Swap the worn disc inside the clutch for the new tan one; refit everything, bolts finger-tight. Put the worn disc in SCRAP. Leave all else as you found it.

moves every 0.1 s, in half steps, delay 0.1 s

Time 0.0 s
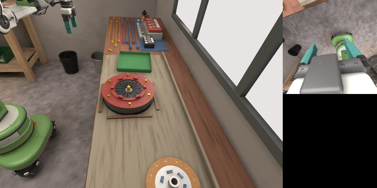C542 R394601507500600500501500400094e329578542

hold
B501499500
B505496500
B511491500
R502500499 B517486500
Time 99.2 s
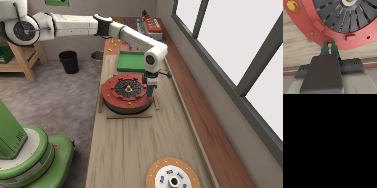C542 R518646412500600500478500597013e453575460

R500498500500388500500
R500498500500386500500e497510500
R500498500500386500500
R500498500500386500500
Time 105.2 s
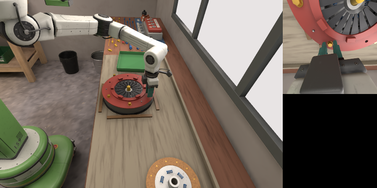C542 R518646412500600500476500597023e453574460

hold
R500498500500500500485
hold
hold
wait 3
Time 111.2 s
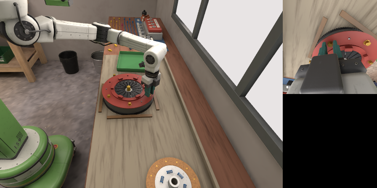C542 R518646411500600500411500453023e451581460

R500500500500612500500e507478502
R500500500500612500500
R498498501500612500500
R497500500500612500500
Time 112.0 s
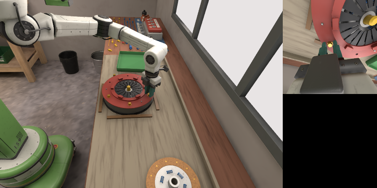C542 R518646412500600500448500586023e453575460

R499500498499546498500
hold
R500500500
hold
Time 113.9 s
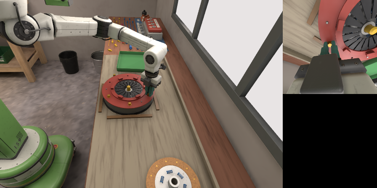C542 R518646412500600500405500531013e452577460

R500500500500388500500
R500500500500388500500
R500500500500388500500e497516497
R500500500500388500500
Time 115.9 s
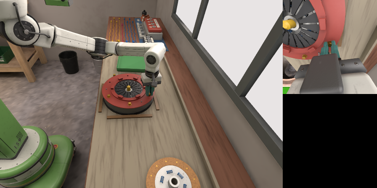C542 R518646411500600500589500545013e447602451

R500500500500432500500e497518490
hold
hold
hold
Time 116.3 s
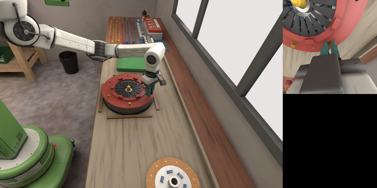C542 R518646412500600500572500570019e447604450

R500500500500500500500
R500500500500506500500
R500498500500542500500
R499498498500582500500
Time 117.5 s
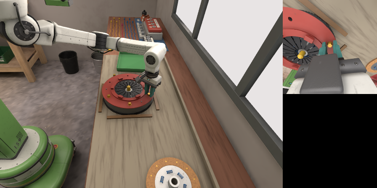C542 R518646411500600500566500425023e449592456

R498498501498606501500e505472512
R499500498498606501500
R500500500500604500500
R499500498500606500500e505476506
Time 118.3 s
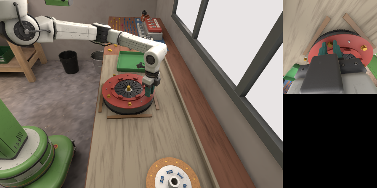C542 R518646411500600500428500430023e451582459

R500498500500606500500
R500500500500606500500
R498500501500606500500e505478503
R500500500500598500500
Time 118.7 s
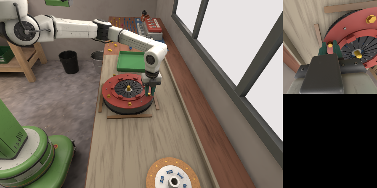C542 R518646411500600500400500499023e452579460

R500498500500562500500
R499500498500524500500
hold
hold
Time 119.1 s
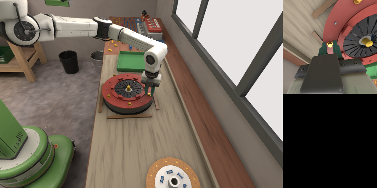C542 R518646411500600500404500527023e452577460

hold
R500500500500500500485
hold
hold
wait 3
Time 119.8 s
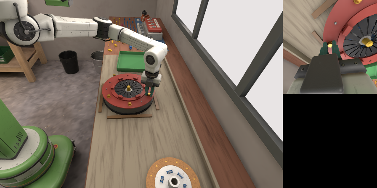C542 R518646412500600500404500527013e452577460

hold
hold
R500498500499476498500
R500498500499436498500
R500498500500406500500e496512498
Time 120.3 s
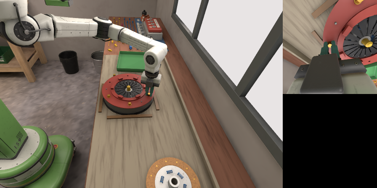C542 R518646412500600500400500507013e452579460

R500498500500394500500
R500498500500392500500
R500498500500392500500e496516498
R500498500500392500500
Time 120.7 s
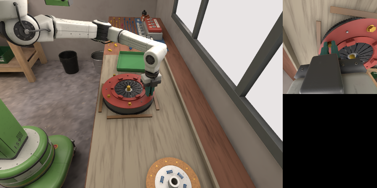C542 R518646412500600500418500443013e451582459

R500498500500392500500
R500498500500392500500e495522494
R500498500500394500500
R500498500500394500500e496518495
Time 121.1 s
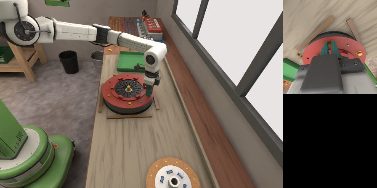C542 R518646411500600500481500402013e450587458

R500498500500392500500
R500498500500392500500
R500498500500392500500e495522491
R500496500500392500500
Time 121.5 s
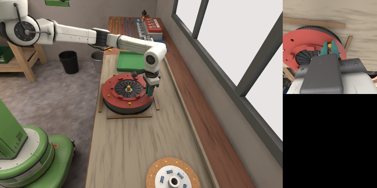C542 R518646411500600500563500422013e449592457

R500496500500392500500
R500494500500392500500e495524488
R500494500500394500500
R500494500500416500500
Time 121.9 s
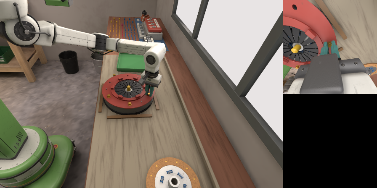C542 R518645412500600500599500488013e448597454

R499500498500456500500
hold
hold
R500500500
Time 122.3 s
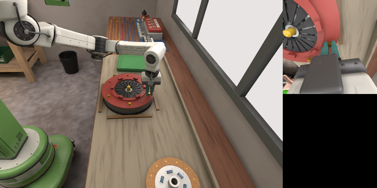C542 R518645412500600500600500508013e447599453

R500498500
R500488500
R500476500e506482508
R500464500e510466515
R503460500500502500500e514456517
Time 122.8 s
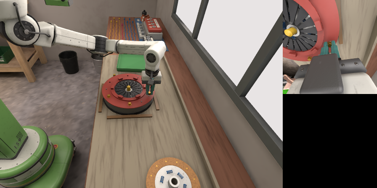C542 R518642412500600500600500507013e449595455

R522468505500514500500e522454508
R545480510500530500500e532462491
R572490518500550500500e546462477
R589502522500564500500e554462465
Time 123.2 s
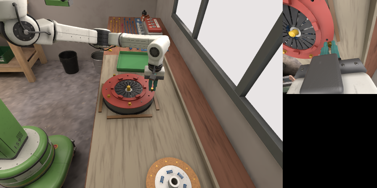C542 R525637413500600500600500492013e455586454

R576526519502570499500e544476465
R550548510500570497500e525498471
R522566505500558497500e509520479
R507572502500542500500e500532482
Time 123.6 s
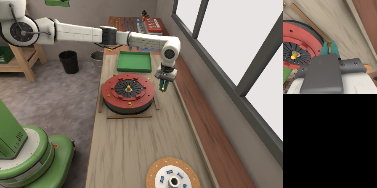C542 R538643416500600500584500446013e462585447

R500572500500524500500e494538484
R500562500
R500544500
R499526498
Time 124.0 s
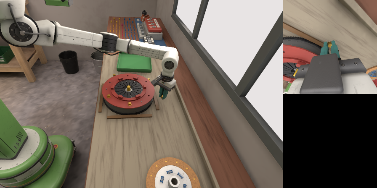C542 R539658416500600500576500435013e461591444

R500510500
hold
hold
hold
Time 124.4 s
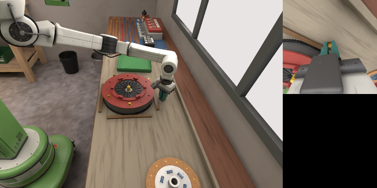C542 R539659416500600500576500435013e461592444

R498500501500500500511
hold
hold
R499500498
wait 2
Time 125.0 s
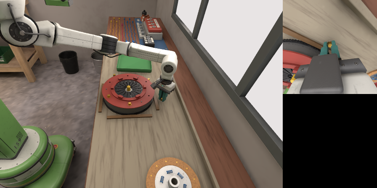C542 R539660416500600500576500435023e461592444

R500498500
hold
R500494500
R500484500
R500472500502512499500
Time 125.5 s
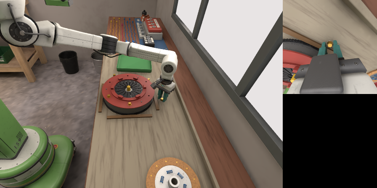C542 R539657416500600500575500434024e461591444

R500460500500532500500
R500454500500560500500
R500450500500586500500e506462516
R493450498500602500500
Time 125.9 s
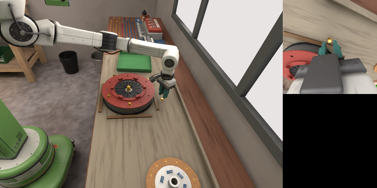C542 R539649416500600500544500410024e462586447

R488452495500606500500
R476462487500606500500
R462470480500608500500e487482524
R447482474501608502500e482482528
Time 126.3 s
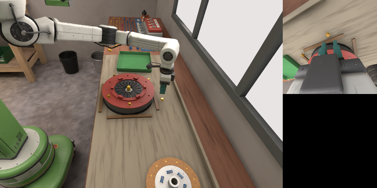C542 R534641414501600500469500405024e460581451

R436494468501608502500e475492529
R429500463500608500500e472498529
R427500462498608501500e472500526
R427500462498606501500e477498522
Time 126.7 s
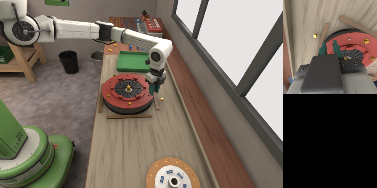C542 R518640406500600500407500463024e454580457

R427502462501606502500e480490522
R428502464500608500500
R429500463500608500500
R432500466501606502500
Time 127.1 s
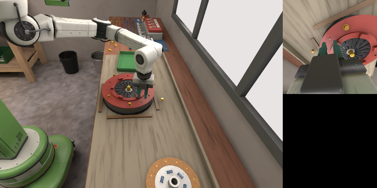C542 R505641399501600500405501530024e450578461

R440502469501608502500e496482508
R451506476500608503500e500482506
R465508483498606501500e501480504
R477512488498596501500
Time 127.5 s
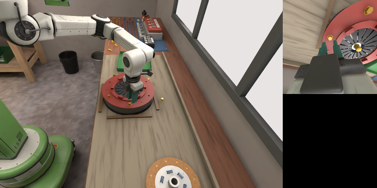C542 R494642394500600500453500588024e450575463

R489516493500576500500
R497520497500548500500
R500518500500522500500
R500512500
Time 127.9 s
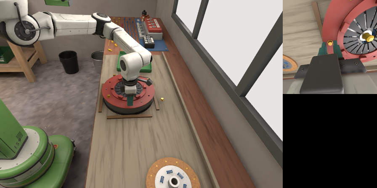C542 R493646393500600500490500599024e450574463

R500506500
hold
hold
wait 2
R497498500500500500484
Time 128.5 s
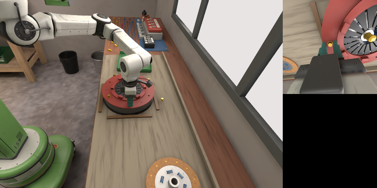C542 R493646393500600500490500599024e450575463

hold
hold
R500500500
hold
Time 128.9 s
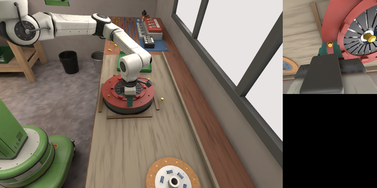C542 R493646393500600500490500599014e450575463

hold
hold
hold
R500500500500492500500
R500500500500454500500
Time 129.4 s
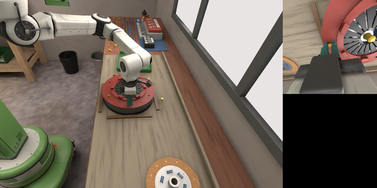C542 R493646393500600500489500599013e450575463

R500500500500410500500
R500500500500388500500e490530498
R500500500500384500500
R500500500499384498500
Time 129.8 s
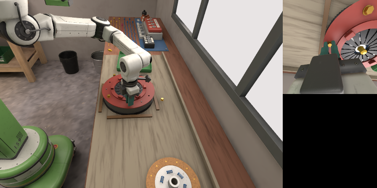C542 R493646393500600500433500574013e448581462

R500500500499384498500e488534495
R500500500500384500500
R500500500500384500500
R500500500500384500500
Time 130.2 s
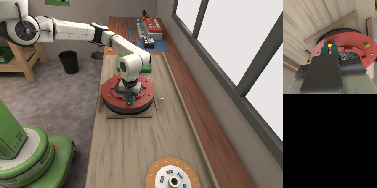C542 R493646393500600500400500500013e445589461

R500500500500384500500e488538489
R500500500500384500500
R500500500500386500500
R500500500500386500500
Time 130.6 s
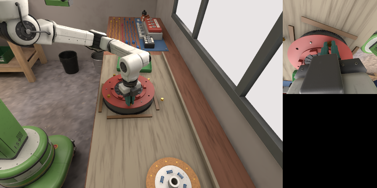C542 R493646393500600500433500426013e443597458

R499500498499384498500e488528489
R499500498499384498500e493512495
R499500498500384500500e500500500
R500500500498384501500e500502500
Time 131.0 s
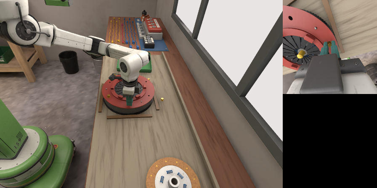C542 R493646393500600500509500400013e441601456

R500500500500384500500e500500500
R499500498500384500500e500500500
R499500498500386500500e499504498
R499500498500386500500e501500502
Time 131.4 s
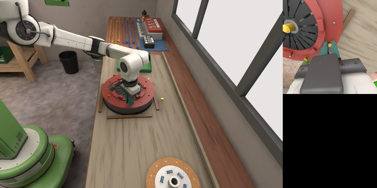C542 R493646393500600500586500448013e441601456

R499500498500384500500e496510495
R499500498499384498500
R499500498499392498510e485540479
R499500498500430500500
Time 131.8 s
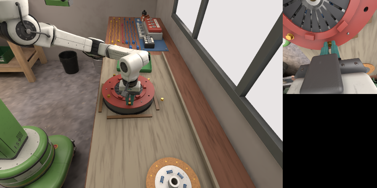C542 R493646393500600500596500527013e440606454

R499500498500472500500
R500500500
R501498502499508498500e502490506
R500498500500546500500e515456524
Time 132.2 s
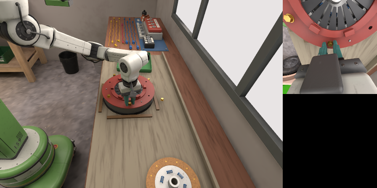C542 R493646393500600500592500538023e439607453

R500500500500586500500e520440530
R500500500500606500500
R500500500500612500500e515454518
R500498500500612500500
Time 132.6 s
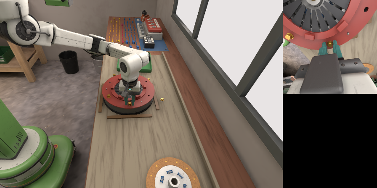C542 R493646393501600500598500479023e443596459

R500498500500612500500
R499498498498612501500e515456511
R500500500501612502500
R500498500500610500500
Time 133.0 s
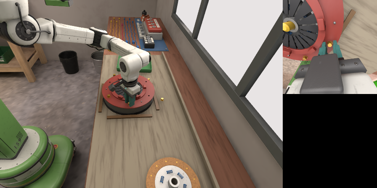C542 R493646393500600500552500415023e446587461

R500500500500610500500
R498500501500612500500
R500500500500612500500
R500498500500612500500
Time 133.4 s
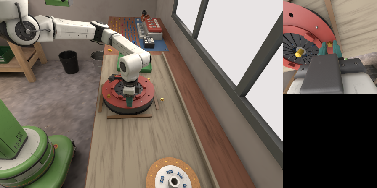C542 R493646393500600500475500403023e448581462

R500498500500612500500
R500498500500612500500
R500500500500612500500e511468501
R500500500500612500500
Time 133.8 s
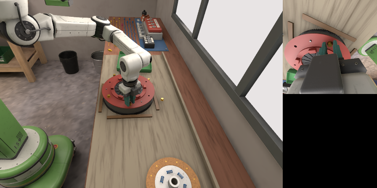C542 R493646393500600500408500460023e450575463

R500500500500612500500
R500498500500612500500
R500498500500612500500e508470501
R499500498500612500500
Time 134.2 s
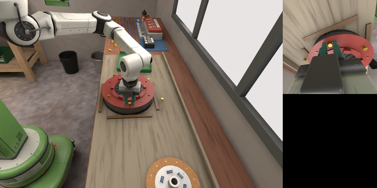C542 R493646393500600500404500529023e452570463

R500500500500612500500
R498500501500612500500
R500498500500610500500
R499498498500610500500e497506503
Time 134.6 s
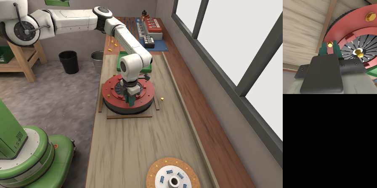C542 R493646393500600500455500589023e453566462

R500500500500604500500e493518504
R500500500500568500500
hold
R499500498500504500500
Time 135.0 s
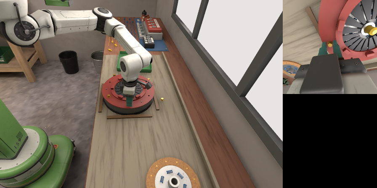C542 R493646393500600500513500599023e453568462

hold
hold
R500498500500500500485
hold
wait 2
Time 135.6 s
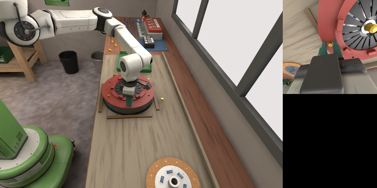C542 R493646393500600500513500599014e453568462

hold
hold
R500500500499476498500
R500500500499434498500
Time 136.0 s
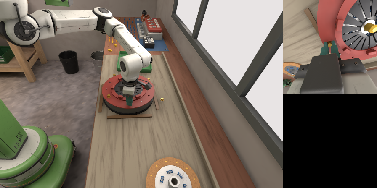C542 R493646393500600500507500600013e452568463

R500500500500402500500
R499500498500392500500
R499500498500390500500e493528498
R499500498500388500500
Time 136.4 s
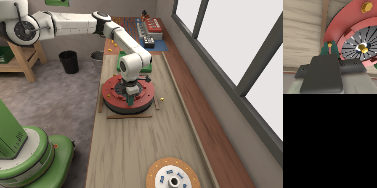C542 R493646393500600500438500578013e450574463

R499500498500388500500e490526501
R499500498500388500500
R499500498499390498500
R499500498499390498500e487534498
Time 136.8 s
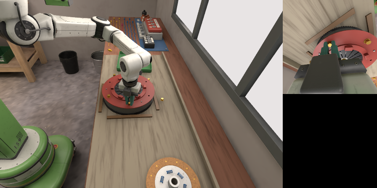C542 R493646393500600500400500510013e448580462

R499500498498388501500
R499500498498388501500
R499500498500390500500e488534495
R499500498500390500500
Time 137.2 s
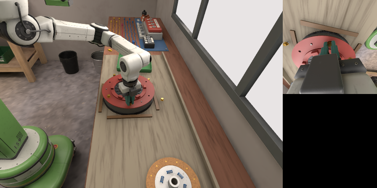C542 R493646393500600500430500428013e446587461

R499500498499388498500
R500500500499388498500e485540489
R500500500500388500500
R500500500498390501500e495518494
